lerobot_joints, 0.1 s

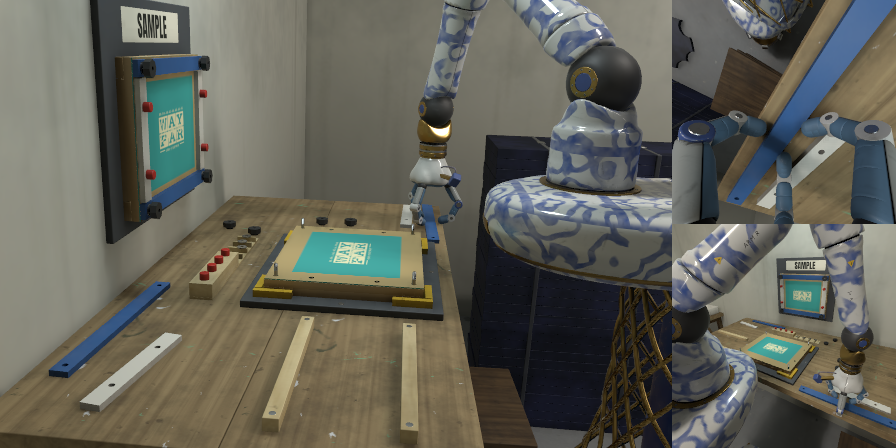R joints 48 45 -4 117 9 18 -61, 312 -310 2, 0 0 -100, 100 3 0, 43, tips 0 -30 132, 25 15 132, -25 15 133. Torso joints 575. Base. Camera 360 1117 384, 11 -96 -27, -99 -12 3
{"j1.pos": 47.8, "j2.pos": 44.6, "j3.pos": -3.8, "j4.pos": 117.2, "j5.pos": 9.0, "j6.pos": 18.3, "j7.pos": -61.0, "grip.pos": 30, "thumb_x.pos": 0.0, "thumb_y.pos": -29.6, "thumb_z.pos": 132.4, "index_x.pos": 25.0, "index_y.pos": 14.8, "index_z.pos": 132.3, "middle_x.pos": -25.2, "middle_y.pos": 14.8, "middle_z.pos": 132.6, "t1.pos": 574.7, "forward.pos": 0.0, "left.pos": 0.0, "turn_left.pos": 0.0}

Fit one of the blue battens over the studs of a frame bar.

{"j1.pos": 48.3, "j2.pos": 44.8, "j3.pos": -3.7, "j4.pos": 117.6, "j5.pos": 9.0, "j6.pos": 17.7, "j7.pos": -61.4, "grip.pos": 30, "thumb_x.pos": 0.0, "thumb_y.pos": -29.5, "thumb_z.pos": 132.5, "index_x.pos": 25.2, "index_y.pos": 14.8, "index_z.pos": 132.4, "middle_x.pos": -25.3, "middle_y.pos": 14.9, "middle_z.pos": 132.4, "t1.pos": 574.7, "forward.pos": 0.0, "left.pos": 0.1, "turn_left.pos": 0.0}
